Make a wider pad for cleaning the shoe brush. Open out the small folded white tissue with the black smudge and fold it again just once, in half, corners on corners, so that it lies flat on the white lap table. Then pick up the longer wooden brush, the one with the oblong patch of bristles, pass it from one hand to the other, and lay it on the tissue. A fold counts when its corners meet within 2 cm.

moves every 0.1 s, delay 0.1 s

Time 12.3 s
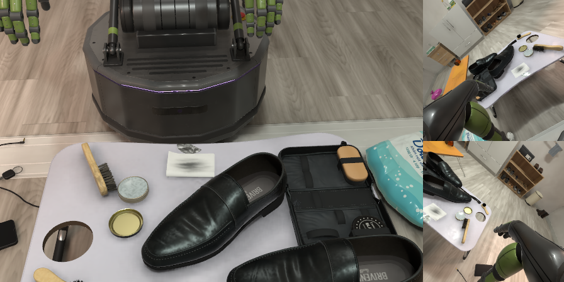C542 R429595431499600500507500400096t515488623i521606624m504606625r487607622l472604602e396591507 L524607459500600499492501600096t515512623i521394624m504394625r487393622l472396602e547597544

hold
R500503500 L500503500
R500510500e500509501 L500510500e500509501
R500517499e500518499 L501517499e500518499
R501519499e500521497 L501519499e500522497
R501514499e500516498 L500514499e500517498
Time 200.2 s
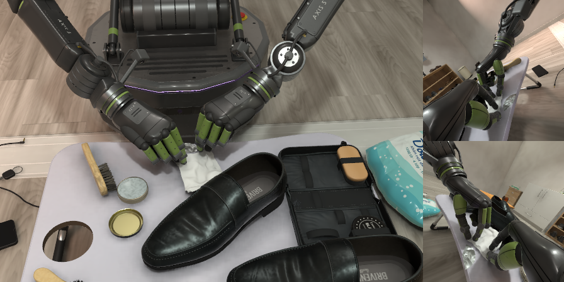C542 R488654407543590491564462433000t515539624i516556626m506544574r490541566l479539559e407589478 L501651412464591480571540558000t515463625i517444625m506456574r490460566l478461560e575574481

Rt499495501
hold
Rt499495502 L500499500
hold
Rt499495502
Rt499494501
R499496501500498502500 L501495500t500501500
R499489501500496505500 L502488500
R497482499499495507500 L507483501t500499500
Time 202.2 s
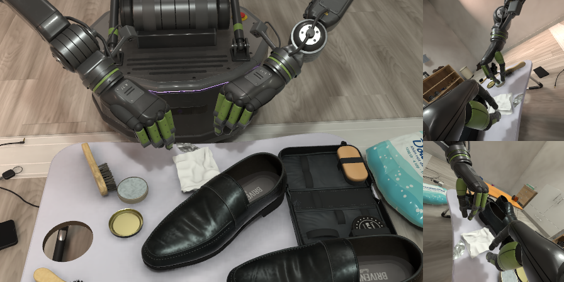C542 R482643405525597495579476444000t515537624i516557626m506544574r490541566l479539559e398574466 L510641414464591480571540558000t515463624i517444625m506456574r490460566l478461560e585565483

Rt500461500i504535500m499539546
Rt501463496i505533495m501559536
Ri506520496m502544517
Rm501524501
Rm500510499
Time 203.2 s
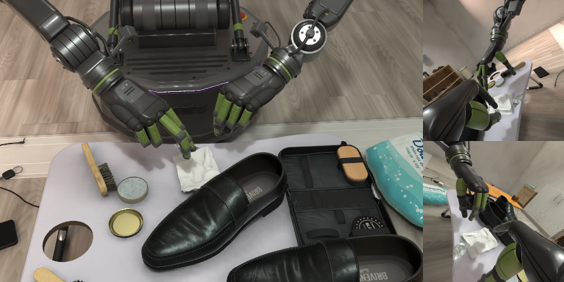C542 R482643405525597495579476444096t515488623i524606624m506607625r490541566l479539559e398574466 L510641414465591480571540558010t515470626i516433628m506456583r490460566l478461560e585565483

Lt500540498i506469499m498449543
Lt500529496i506476496m501445525
Lt500516497i505486497
Lm502484499
Lt500503499m501494499
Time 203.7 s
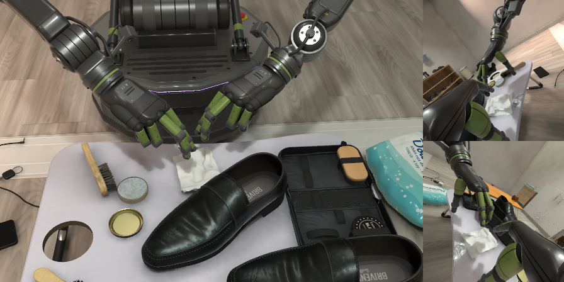C542 R482643405525597495579476444096t515488623i524606624m506607625r490541566l479539559e398574466 L510641414465591480571540558096t515511623i523396625m506397626r490460566l478461560e585565483

Rt500504501i500497501m500497500 L499499501t500498501i500503501m501502500
R495497498499496502500t500517501i500485501m500488500 L496497503499500499500t500486501i500511501m500512500
R489494496497489505500m500488500 L490493505498500497500t500484501i500513501m500512500
R486493494496485507500t500513500i500489500m500488500 L485490507497501495500t501488501i500511500m500512500
R485493494496485507500t500513500i500489500m500488500 L482488509496501494500i500510499m500512500
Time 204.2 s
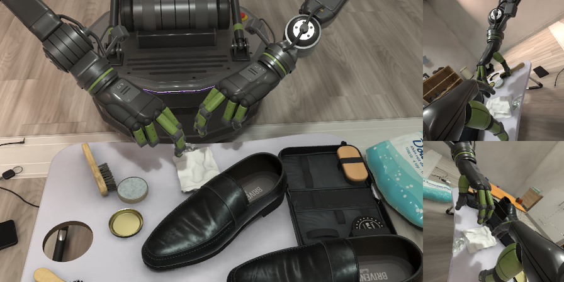C542 R478642404520598494587480456073t515505624i524591625m506594625r490541566l479539559e398572465 L506639416468592478573539556075t515497626i524408626m506407625r490460566l478461560e586563482

R485493494496485507500t500508500i500488500m500488500 L479487510495501494500i500510499m500512500
R485492494496485507500t500508500i500490500m500488500 L477485511495501493500t499499498i500511500m500512500
R486492494496484507500t500506500i500501500m500499500 L475484512495501492500t499494499i500513500m500512500
R486494495496484508500t500499500i500501500m500499500 L475484512494501492500t500492499i500505500m500505500
R485493494496485508500t500501500i500497500m500498500 L474484512494501492500t500490500i500505500m500505500
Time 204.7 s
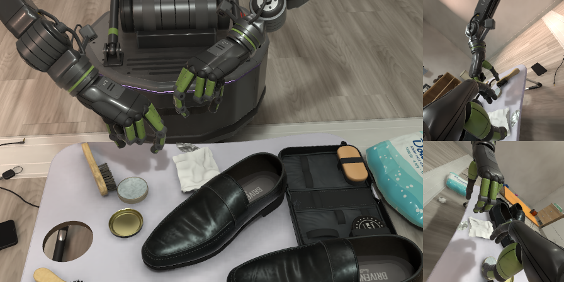C542 R470639401510599492598489481051t515516624i524581626m506582625r490541566l479539559e398569462 L495632421479593470578534552052t515492625i524425625m506425625r490460566l478461560e584560479

R485493494497485507500t500499500i500499500m500499500 L474484513494501492500t500489500m500502500
R485493494497485507500t500504500i500499500m500498500 L473483512494501492500t500498500i500502500
R486494495496485508500t500501500i500499500 L474485513495501492500t500499500i500501500
R486496495496485508500t500504500i500497500m500497500 L475484512495502492500t500499500m500501500e480492482
R487499495496485507500t500499500i500499500m500498500 L477485511495501493500t500493499i500503499m500503499r500500498l501500499e479492483
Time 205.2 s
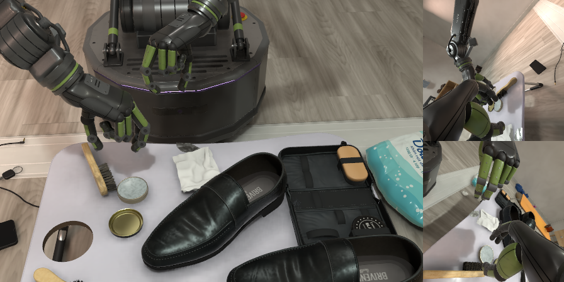C542 R462636397499599486599503511048t515517624i524579626m506579625r490541566l479539559e401565458 L482624427492592461584527547042t515484625i523427625m506427625r490460566l478461560e577558471

R488504496496485507500 L479487510495501494500t500499500i501500500m500501500r499500500l501500500
R489507496496485508500 L482489509496501494500t500496500i500502500m500501500r500500499
R491510496496485508500 L485491507496501495500t500499500i500499500m500498500r500500501
R492512496496485508500 L487491506497501496500i500499500m500499500
R494509498497489505500 L492494504498500498500
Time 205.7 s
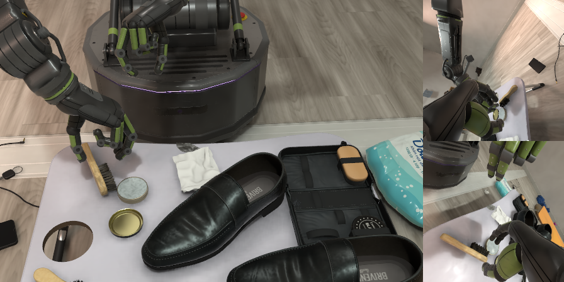C542 R455641394490597477590519540047t515516624i524578626m506578625r490541566l479539559e410562454 L471618432502588453588521543036t515479624i524428625m506428625r490460566l479461560e565555464

R498503499499495502500 L497497502
hold
hold
hold
hold
R499506502
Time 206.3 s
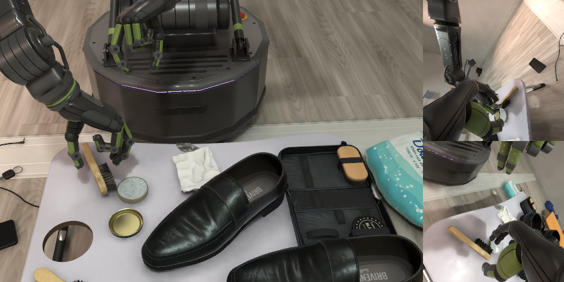C542 R454642394490596476587521544047t515516624i524578626m506578625r490541566l479539559e412562454 L471617432502588452588521543036t515479624i524428625m506428625r490460566l479461560e564556463

R498514504
R499518504
R499517502
R500514500
R500510500
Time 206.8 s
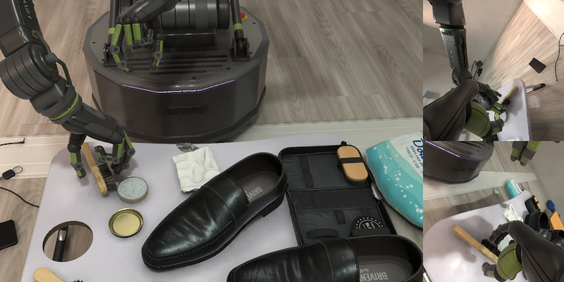C542 R454650395490596476587520544047t515516624i524578626m506578625r490541566l479539559e415566455 L471617432502588452588521544036t515479624i524428625m506428625r490460566l479461560e564556463

R500506501
hold
hold
R500498500t500505500i500494500m500494500
Rt500511500i500487500m500488500
Rt500511500i500487500m500488500
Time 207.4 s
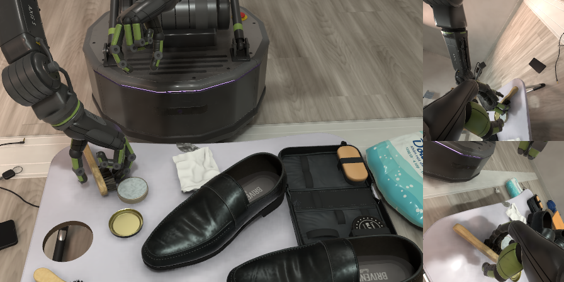C542 R454652395490596476587521544041t515518624i524575626m506574625r490541566l479539559e419567455 L471617432502588452588521543036t515479624i524428625m506428625r490460566l479461560e564556463

Rt500511500i500488500m500488500
Rt500498500i500499500m500498500
Rt501507498i499496498m500498498
Rt501516495i498493497m500495496r500500497l500500497
Rt502523493i498490497m500491496
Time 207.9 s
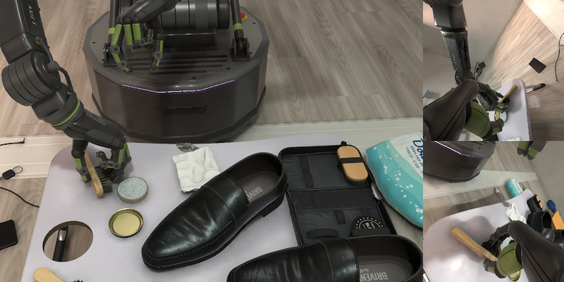C542 R454652395490596476587521544027t515523625i524566626m506566626r490541566l479539559e419567455 L471617432502588452588521544036t515479624i524428625m506428625r490460566l479461560e564556463

Rt502521494i499489497r500500497l501500497
Ri499488497m499490497r500500497l501501498
Rl501501498
Rr500500497l500500498
Rm500490496l500500498
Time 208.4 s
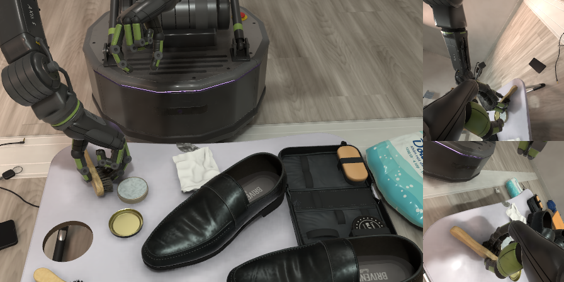C542 R454652395490596476587521544025t515526624i524565626m506565625r490541561l479540555e419567455 L471617432502588452588521543036t515479624i524428625m506428625r490460566l479461560e564556463

Rr500501497l500500498
hold
R500497500r500501498l500501498
R500491501
R500483501
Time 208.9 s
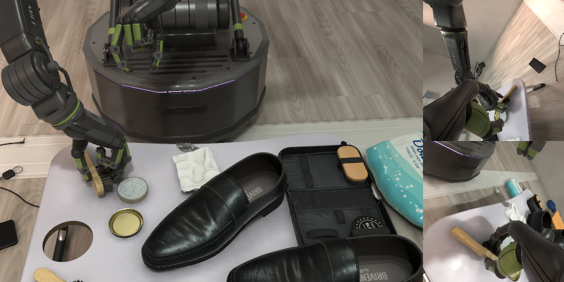C542 R454652395490596476587521544024t515526624i524565626m506565625r490542557l478541552e418567455 L471617432502588452588521544036t515479624i524428625m506428625r490460566l479461560e564556463

R500473501r500501499l500501499
R504466502
R515464505501501499500
R527468508501500498500
R534478510502500497500
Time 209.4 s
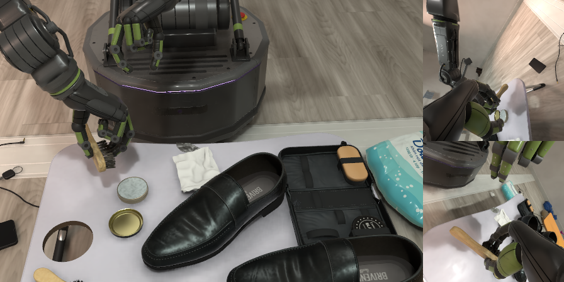C542 R458636396490597476588520544024t515526624i524565626m506565625r490542556l478542551e408561454 L471617432502588452588521543036t515479624i524428625m506428625r490460566l479461560e564556463

R536488511502500497500
R533493509502500497500
R526494507501500497500
R514496504
hold
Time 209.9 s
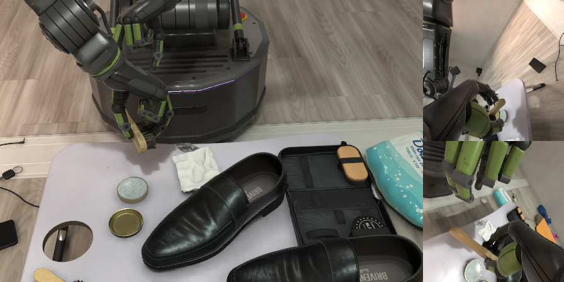C542 R475631401495598478589514544024t515526624i524565626m506565625r490542556l478542551e413560453 L471617432502588452588521544036t515479624i524428625m506428625r490460566l479461560e564556463

hold
L493500490
L487501479
L484502473e480495491
L485504473
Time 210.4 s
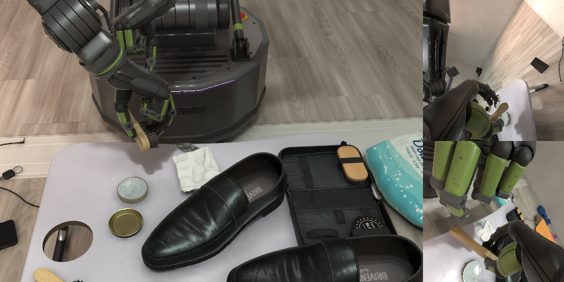C542 R475631401496598478589514544024t515526624i524565626m506565625r490542556l478542551e413560453 L466618425503588452588521544036t515479624i524428625m506428625r490460566l479461560e559555461

L490512477
L496520482500500500500
L501522488
L503518493
L502510497
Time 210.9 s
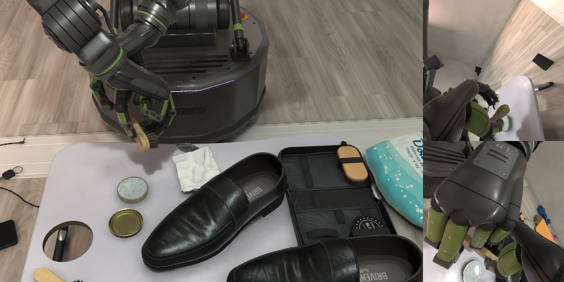C542 R475631401496598478589514544024t515526624i524565626m506565625r490542556l478542551e413560453 L464627416503588453588520544036t515479624i524428625m506428625r490460566l479461560e553558461

hold
hold
Lt500496500i500504500m500505500
Rt503520494r500501499
Lt500496500i500504500m500505500
Lt500496500i500504500m500505500
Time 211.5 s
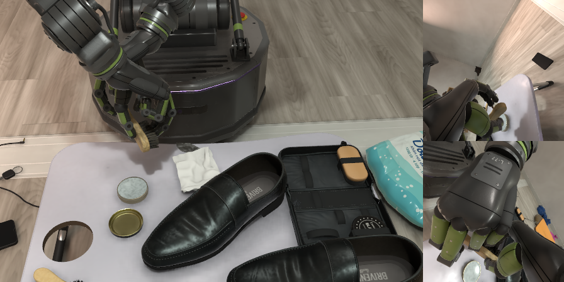C542 R475631401496598478589514544024t515526624i524565626m506565625r490543556l478542551e413560453 L464629415503588453588521544030t515476624i524431625m506432625r490460566l479461560e553560462

Li500504500m500505500
Lt500497500i500504500m500505500
Lt500496500i500504500m500505500
Li500504500m500505500
Lt500496500i500504500m500505500
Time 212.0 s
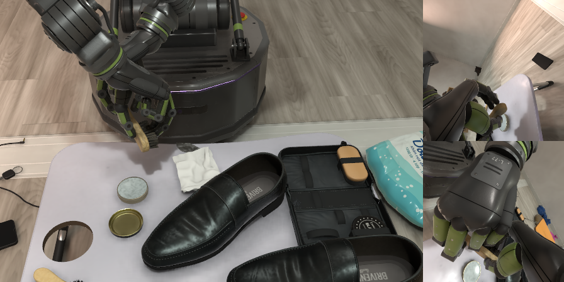C542 R475631401496598478589514544024t516526624i524565626m506565625r490543555l478542550e413560453 L464629415503588453588521544017t515470624i524437625m506440625r490460566l479461560e553560462

Lt500496500i500504500m500505500
Lt500496500i500504500m500501500
Lt500501500i500505500
Li500505500m500500499
Li500505500
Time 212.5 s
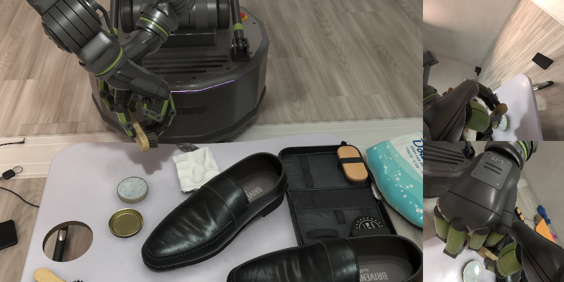C542 R475631401496598478589514544024t516526624i524566626m506565625r490543555l478542550e413560453 L464629415503588453588521544011t515469625i524443625m506442626r490460566l479461560e553560462

Lt500494499i499502499m500503499
Lt501482495i498505497m499508497r500500498l500500498
Lt502473490i497510495m499512494r500500497
Lt503472488i497513494m499513493r500500497l501500497
Lm499514493r500500497
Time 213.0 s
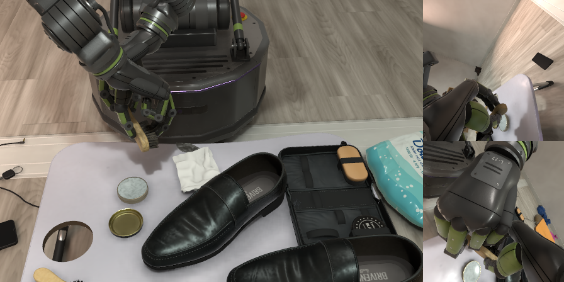C542 R475631401496598478589514544024t516526624i524566626m506565625r490543555l478542550e413560453 L464629415503588453588521544007t515465624i523445625m506443625r490460564l479461557e553560462

Lt503474489i497514494r500500497l501500497
Lr500500497
Lr500500497l500500498
Lr500499497l500500498
hold
Lr500499498l500499498
Rt501515496i499491497m499493497
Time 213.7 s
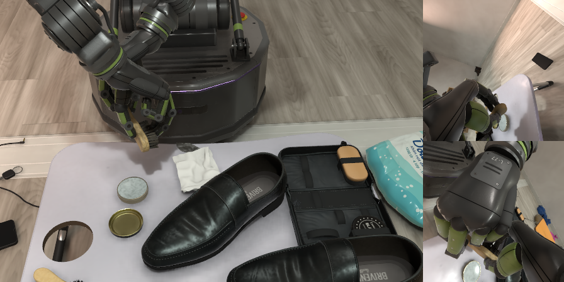C542 R475631401496598478589514544025t516526624i524566626m506565625r490543555l478542550e413560453 L464629415503588453588521543006t515465624i523445625m505443625r490459557l479460552e553560462

Rt500505499i500497499m500497499
Rt500499500i500501500m500501500 Lr499499499l500499499
Rt500497500i500503500m500503500
Rt500495500i500505500m500505500
Rt500489500i500513499m500512499r500498504l501498504 Lr500498499
Rt500493501i499509500m500509500l500499503
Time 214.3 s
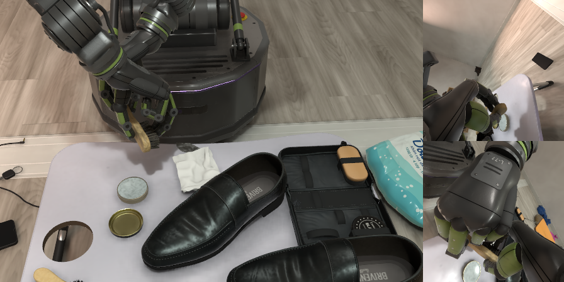C542 R475631401496598478589514544034t515521624i524570626m506570625r490543556l478542551e413560453 L464629415503588453588521544006t515465624i523445625m505444625r490458557l478459551e553560462

Rt500497500m500505500r500498507l501498505
Rr500500504l500499503
Ri500499500r500500502
R501498500r500500502l500500502
R501491499
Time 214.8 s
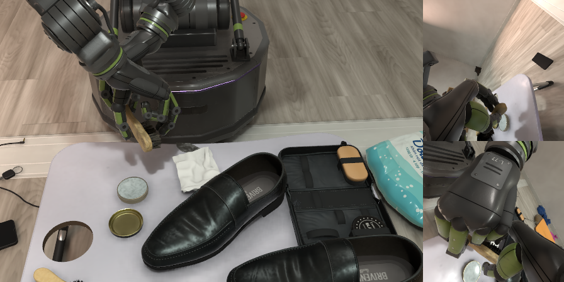C542 R475631401496598478589514544046t515517624i523578626m506577625r490541562l478539556e413560453 L464629415503588453588521544006t515466624i523445625m505444625r490457556l478459551e553560462

R501481498r500500502
R498473495r500500502l501500502
R492470493501502500500
R477477490502507498500r500499501
R462487488503511497500
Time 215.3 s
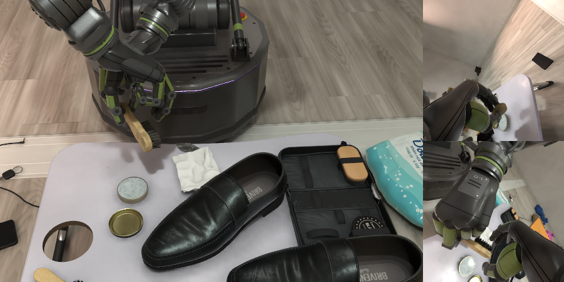C542 R471619397496598480591513540046t515517624i524577626m506577625r490541566l479539559e408554451 L464629415503588453588521544006t515466624i523445625m505444625r490457556l478459551e553560462

R454494487504513496500 Lt502474489l500499500
R453496487504513496500
R452496487503513497500
R453496487503513497500
R456496488503512497500
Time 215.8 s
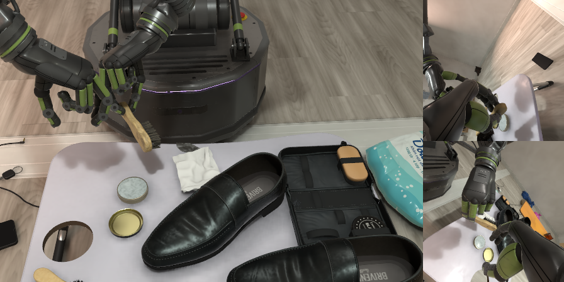C542 R447617391498599486598505520046t515517624i524577626m506577625r490540566l479539559e397554455 L464629415503588453588521544006t515466624i523445625m505444625r490457556l478458551e553560462

R460496489503510498500
R468497492502509498500
R476497494502507498500
R486498497
Lt501474489
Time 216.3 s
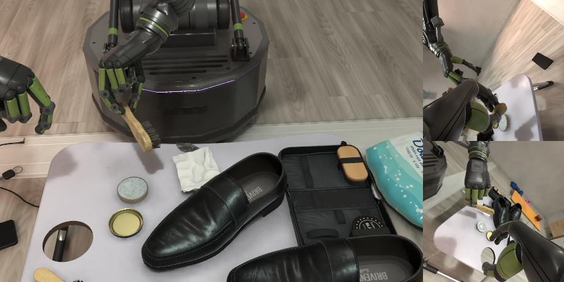C542 R429616386501600492600500503046t515517624i524577626m506577625r490540566l479539559e391553457 L464629415503588453588521544006t515466624i523445625m505444625r490457556l478458551e553560462

R501499500
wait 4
R501498501
hold
hold
hold
L512501500500506500500
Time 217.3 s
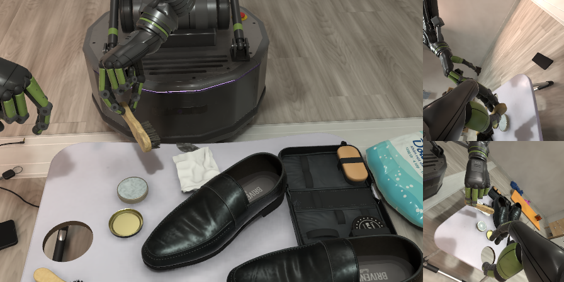C542 R429616386500600491600500503046t515517624i524577626m506577625r490540566l479539559e392553457 L464629415503588453588521544006t515466624i523445625m505444625r490457556l478458551e553560462

L523504499500512500500
L530506498500515500500e527486503
L531506498500516500500e524486503
L532506498500517500500
L532507498500517500500
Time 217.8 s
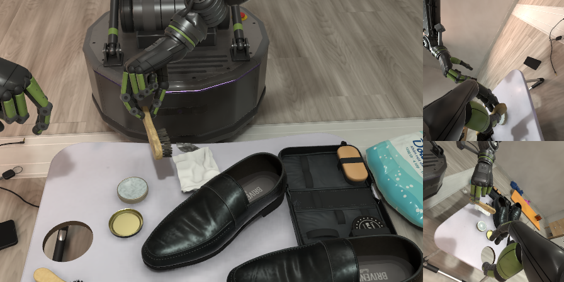C542 R429616386500600492600500503046t515517624i524577626m506577625r490540566l479539559e392553457 L475631414493588453595521524006t515466624i523445625m505444625r490457556l478458551e564555463

L532507498500516500500t500474489m500514492
L530506498501516500500
L530507498501516500500
L528509498500516501500
L523516498500511501500
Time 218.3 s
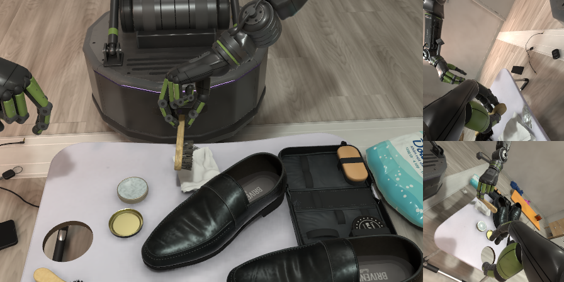C542 R429616386500600492600500503046t515517624i524577626m506577625r490540566l479539559e392553457 L491635413479588457598520494006t514466624i523445625m503444624r490457556l478458551e572551466

L516521499500506500500
L510521500
L506516500
L503509500
hold
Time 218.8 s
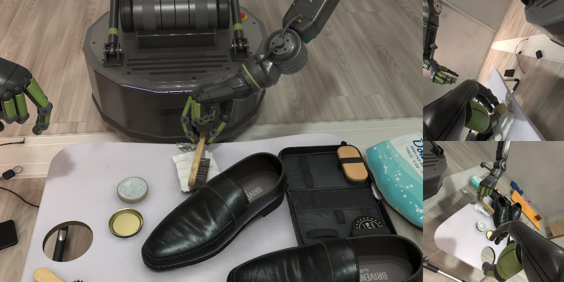C542 R429616386500600492600500503046t515517624i524577626m506577625r490540566l479539559e392553457 L499646412474588460596521483006t513466624i523445625m502445624r490457556l478458551e571558468

hold
hold
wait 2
L499501501
L498503501
L498503501
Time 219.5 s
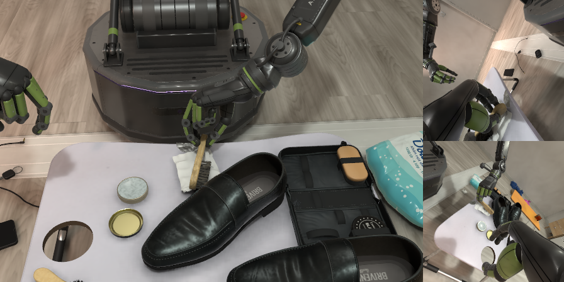C542 R429616386500600492600500503046t515517624i524577626m506577625r490540566l479539559e392553457 L499647412474588460596521483006t513466624i523445625m502445624r490457556l478458551e571559468

L499503500500500500500
L499503500
L499504501
L500504501
L501503500t500474489m503515492
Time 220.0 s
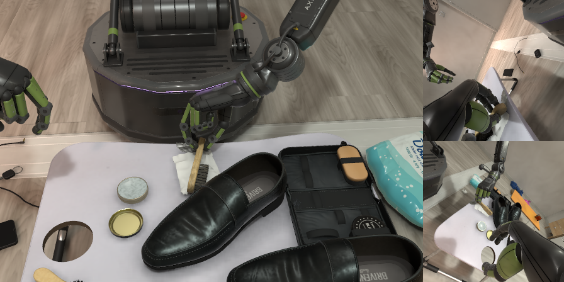C542 R429616386500600492600500503046t515517624i524577626m506577625r490540566l479539559e392553457 L498649413474588460596521483006t513466624i523445625m502445624r490457556l478458551e569562468

L500499501
L501499501m500513493
L501499500t503474489i498511495m496510495
Li498510496m496512494
Lt506474490m498514493
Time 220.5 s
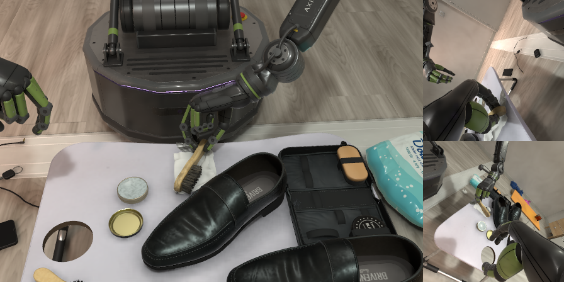C542 R429616386500600492600500503046t515517624i524577626m506577625r490540566l479539559e392553457 L498650412474588460596521483006t510466623i523447624m507443625r490457556l478458551e569562468

hold
hold
Lt506477492i499509496m498512494
Lt502490498i500504499m499505498
Lt500501500i500499500m500499500
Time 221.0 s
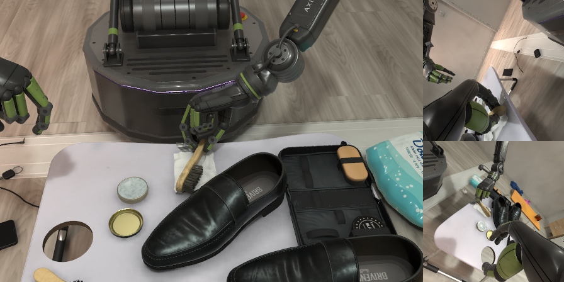C542 R429616386500600492600500503046t515517624i524577626m506577625r490540566l479539559e392553457 L498650413474588460596521483006t510466624i523447625m506443625r490457556l478458551e569562468

Lt500502500i500497500m501497500
Lt500504499i500495500m501495500
Lt502506500i500490500m500492500r500502503l501502502
Lt503504500m499494500r500501503l500501503
Lt504501500r500502506l501502505
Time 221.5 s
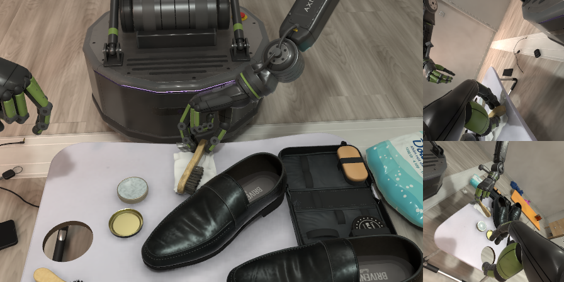C542 R429616386500600492600500503046t515517624i524577626m506577625r490540566l479539559e392553457 L498650412474588460596521483017t511471624i523441625m507438625r490457557l478458551e569562468

Lt503499500i501498500r500500504l500501503
Lr500500502
Lr500500502l500500502
hold
Lr500500502
L501498500t500503500i500497500m500497500r500500502l501500502
L502492500
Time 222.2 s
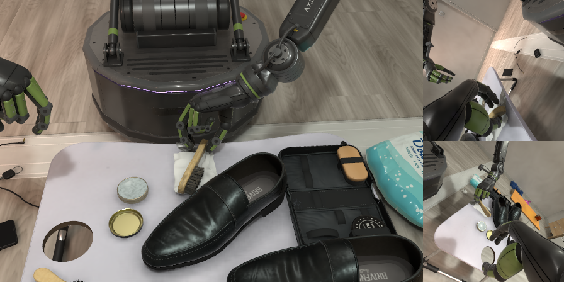C542 R429616386500600492600500503046t515517624i524577626m506577625r490540566l479539559e392553457 L498650412474588460596521483022t515472624i524435625m506434625r490459563l478460557e569562469

L503484500
L503475500r500501501l500501501
L502468502t501504500i500496500m500496500
L508468506502496500500t501511500i500489500m500489500
L515472511505490501500
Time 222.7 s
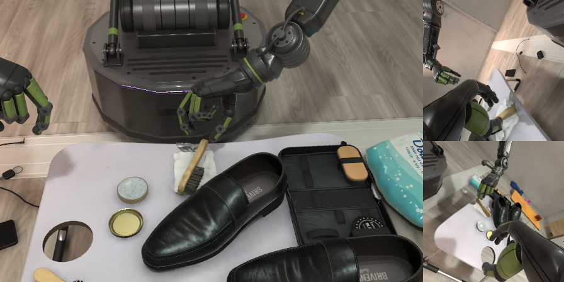C542 R429616386500600492600500503046t515517624i524577626m506577625r490540566l479539559e392553457 L500638413474588460597521484032t515477624i524430625m506429625r490460566l478461560e576550468

L522478516506486501500
L526483519507485501500
L527486521507485501500
L527486520507485501500
L527486519507484501500
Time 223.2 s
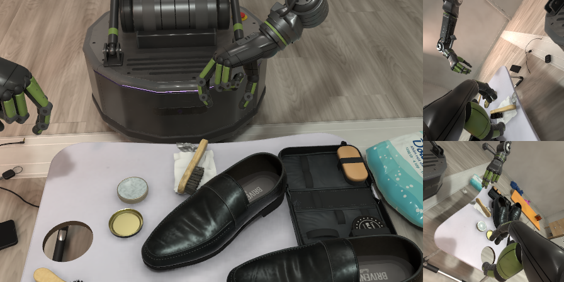C542 R429616386500600492600500503046t515517624i524577626m506577625r490540566l479539559e392553457 L513628423483592465597522513050t515485624i524421625m506421625r490460566l478461560e592540478

L527487519507484501500
L525488518506486501500
L520489515505489501500
L512493510504493500500
hold
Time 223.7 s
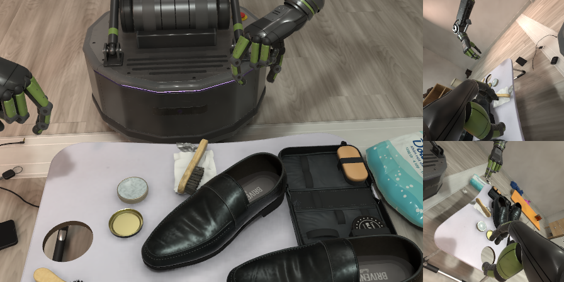C542 R429616386500600491600500503046t515517624i524577626m506577625r490540566l479539559e392553457 L526622432489595472590521539050t515486624i524421625m506421625r490460566l478461560e601533488

hold
L500499500
hold
hold
hold
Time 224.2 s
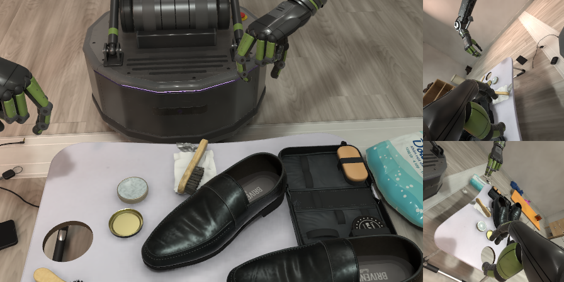C542 R429616386500600492600500503046t515517624i524577626m506577625r490540566l479539559e392553457 L527622432490596473589521540050t515486624i524421625m506421625r490460566l478461560e601533488

hold
hold
hold
hold
hold
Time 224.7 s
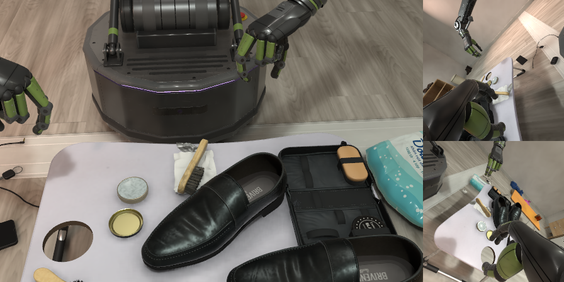C542 R429616386500600492600500503046t515517624i524577626m506577625r490540566l479539559e392553457 L527622432490596473589521540050t515486624i524421625m506421625r490460566l478461560e601533488

done
